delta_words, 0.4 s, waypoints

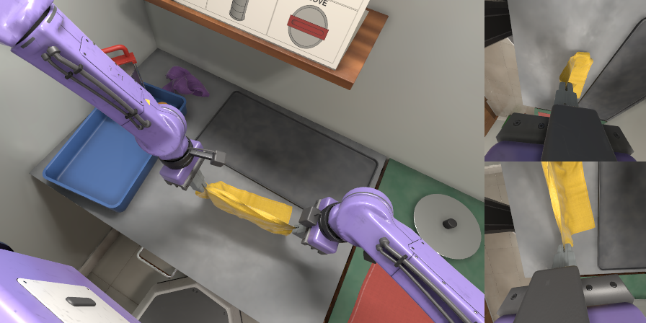R 156 629 147, -26 96 12, 42 0 91, 2. L -77 629 253, 23 97 -11, 41 0 91, 2. Base. Camera 798, 4 89 45, 100 -4 0

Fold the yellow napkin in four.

R left 19 down 37 near 35 tipnear 1 tipleft 2 close 2 L left 18 down 37 near 34 tipnear 2 close 2 B500500500
